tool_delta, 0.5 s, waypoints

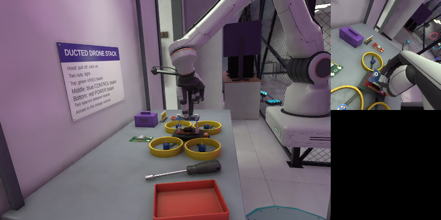R 79 233 828, 1 100 3, 27 -3 96, 25, tips 21 40 176, 34 87 178, 9 87 178, -15 61 79, -31 59 72. Base. Camera 1215, -2 25 97, 100 8 0

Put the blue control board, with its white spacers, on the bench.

R569462486500500500485t502522494i498489496m500490496r500500499l501500501 B500500500
